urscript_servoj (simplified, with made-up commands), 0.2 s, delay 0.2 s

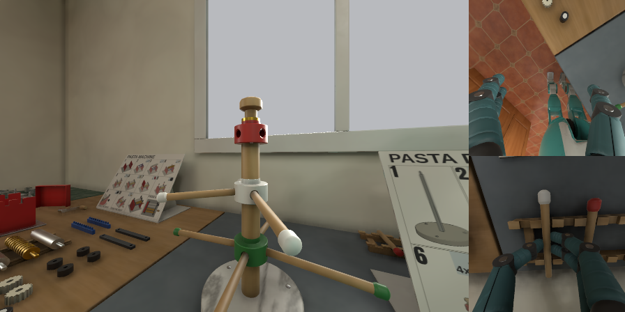R joints 60 113 -121 61 -26 55 77, 103 -795 29, 0 0 -100, 82 58 0, 8, tips 0 -13 145, 12 12 147, -12 12 146. L joints 94 65 -68 109 -78 94 -24, 419 178 190, -1 0 -100, 0 -100 0, 126, tips 0 75 145, 12 -74 147, -12 -74 147. Torso joints 486. Base. Head -31 0. Camera 186 -46 256, 86 -51 0, -51 -86 0
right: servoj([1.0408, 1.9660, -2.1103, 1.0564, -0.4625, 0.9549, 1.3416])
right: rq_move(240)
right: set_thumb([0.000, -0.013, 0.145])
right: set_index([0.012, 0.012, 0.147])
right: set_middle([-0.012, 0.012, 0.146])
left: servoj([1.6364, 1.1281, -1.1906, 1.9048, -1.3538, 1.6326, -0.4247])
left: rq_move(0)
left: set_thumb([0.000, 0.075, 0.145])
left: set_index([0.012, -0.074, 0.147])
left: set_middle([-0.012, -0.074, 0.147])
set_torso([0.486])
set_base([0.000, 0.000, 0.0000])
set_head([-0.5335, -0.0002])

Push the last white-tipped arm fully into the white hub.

right: servoj([1.0571, 2.0164, -2.0534, 1.0850, -0.5477, 0.9922, 1.3707])
right: rq_move(255)
right: set_thumb([0.000, -0.005, 0.142])
right: set_index([0.012, 0.007, 0.144])
right: set_middle([-0.012, 0.007, 0.144])
left: servoj([1.6360, 1.1291, -1.1905, 1.9056, -1.3537, 1.6323, -0.4249])
